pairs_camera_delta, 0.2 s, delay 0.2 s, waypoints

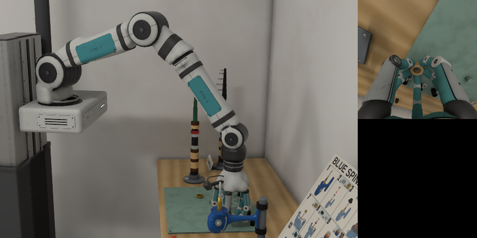R 160 293 1463, -1 97 25, 32 -23 92, 27, tips 0 -22 146, 20 -7 146, 12 17 146, -13 17 146, -21 -7 146. Camera 681, 1 -97 -25

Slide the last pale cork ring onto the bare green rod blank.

position x=-9 y=-92 z=-3 rotation rx=+0.3 ry=-0.1 rz=+0.2 grip=-15 thumb thumb_x=+0 thumb_y=+2 thumb_z=-1 index index_x=-5 index_y=+2 index_z=-3 middle middle_x=-2 middle_y=-4 middle_z=-2 ring ring_x=+4 ring_y=-5 ring_z=-3 little little_x=+5 little_y=+2 little_z=-3
